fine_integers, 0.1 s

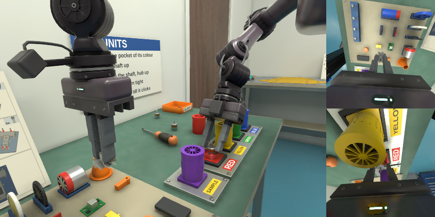R 293 3 50, 8 50 -86, -99 17 0, 34. L 369 284 137, 0 0 -100, 100 0 0, 14. Base. Camera 118 458 281, 57 -78 -25, -81 -58 -4
29300,316,5046,-17361,20603,4800,3425,36869,28356,13664,22155,22255,-32,1375,0,0,0

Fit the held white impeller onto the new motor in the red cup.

29324,291,5379,-17419,20671,4717,3425,36879,28370,13660,22156,22256,-43,697,3,-2,-4
